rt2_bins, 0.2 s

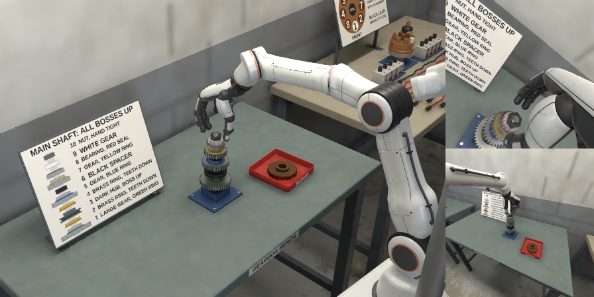R 758 51 255, 0 0 -100, 100 8 0, 64, tips 20 23 176, 34 108 178, 9 109 178, -14 59 86, -31 57 78. Base. Camera -439 1083 1202, 63 -56 -54, -66 -75 1

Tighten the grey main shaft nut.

0 125 127 143 128 128 128 81 128 120 128 128 137 128 128 136 128 128 127 130 128 128 128 128 128 128
